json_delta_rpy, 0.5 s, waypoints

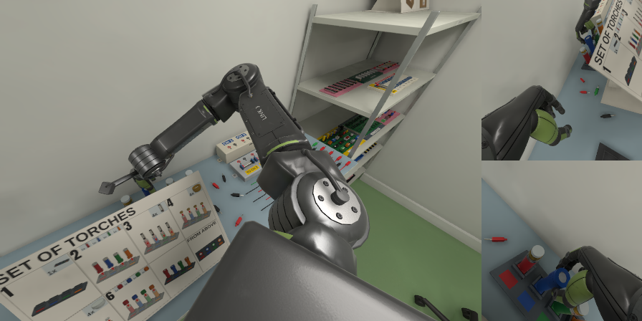R 525 -222 125, -1 0 -100, 99 -16 -1, 31, tips 15 23 124, 24 70 125, 6 69 125, -10 40 66, -22 39 59. L 557 195 232, 0 0 -100, -50 87 0, 13, tips 15 -27 124, 15 -66 125, 7 -44 74, -10 -40 66, -21 -39 60. Base. Head -59 44. Camera 66 -70 622, 37 -62 -70, -86 -51 0

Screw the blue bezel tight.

{"right": {"position": {"x": -1.0, "y": -1.4, "z": -0.4}, "rotation": {"roll": -0.3, "pitch": -0.2, "yaw": -24.9}, "grip": 0.16, "thumb": {"thumb_x": 1.1, "thumb_y": 14.2, "thumb_z": -3.4}, "index": {"index_x": -0.8, "index_y": -8.2, "index_z": -2.2}, "middle": {"middle_x": -0.8, "middle_y": -6.4, "middle_z": -2.3}, "ring": {"ring_x": 0.1, "ring_y": -0.1, "ring_z": -5.9}, "little": {"little_x": 1.1, "little_y": 1.3, "little_z": -4.3}}, "left": {"position": {"x": 0.0, "y": -0.3, "z": 0.0}, "thumb": {"thumb_x": 0.4, "thumb_y": -0.2, "thumb_z": 0.0}, "index": {"index_x": -0.5, "index_y": 0.4, "index_z": -0.2}, "middle": {"middle_x": 0.0, "middle_y": -0.1, "middle_z": 0.1}, "ring": {"ring_x": 0.0, "ring_y": -0.1, "ring_z": 0.0}, "little": {"little_x": 0.3, "little_y": 0.1, "little_z": 0.1}}, "head": {"pan": 0.1, "tilt": 0.0}}
